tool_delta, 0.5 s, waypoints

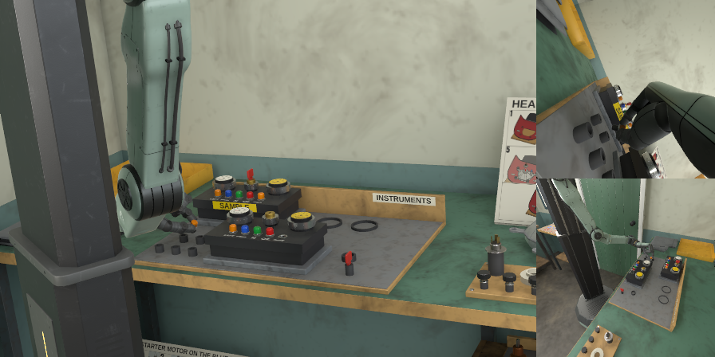R -245 676 1946, 71 62 33, 13 -57 81, 2, tips 20 40 149, 22 67 150, 8 54 76, -13 51 68. Base. Camera 747, -3 29 96, 100 9 0

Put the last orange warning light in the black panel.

R497505505499481439498t502516495i502485494m500499500r500499501 B500500500
